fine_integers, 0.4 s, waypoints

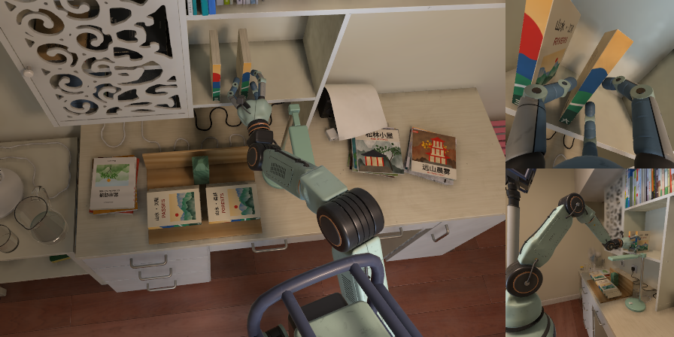R 726 19 426, 98 -21 -2, -21 -98 1, 45, tips 0 -31 147, 26 15 146, -26 16 147. Base. Camera 33 375 1457, 38 -23 -90, -37 -92 8
72560,1936,42569,21331,-2116,20826,4474,0,-3082,14699,2585,1477,14616,-2617,1571,14708,0,0,0

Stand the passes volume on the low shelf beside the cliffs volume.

62844,12701,37257,20500,-51,19523,4603,0,-3075,14702,2685,1576,14715,-2717,1571,14707,-1,25,-1
